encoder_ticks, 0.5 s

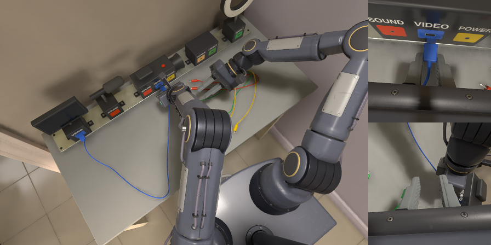R joints 47 43 37 102 18 46 10, 478 -162 150, 14 83 -55, 61 36 70, 29. L joints -50 75 -32 82 124 -12 93, 612 -64 51, 64 1 -77, 1 -100 0, 19. Torso joints 519. Base. Camera 155 119 954, 31 -17 -94, -57 -82 -4
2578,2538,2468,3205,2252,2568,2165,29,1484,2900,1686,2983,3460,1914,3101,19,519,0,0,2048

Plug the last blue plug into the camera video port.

2577,2539,2468,3204,2252,2569,2165,29,1518,2898,1713,2951,3458,1894,3072,0,519,0,0,2048
